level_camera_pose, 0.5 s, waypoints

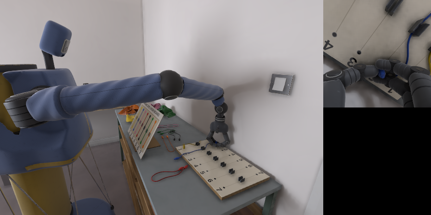R 363 541 889, 1 100 1, -84 0 54, 0, tips 0 -9 157, 15 6 159, -15 1 159. Base. Camera 566, 0 29 96, 100 1 0
R591635472501600501416500554000t500500500i500500500m500500500 B500500500

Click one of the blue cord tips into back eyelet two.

R591634472501600501416500554000t500501499
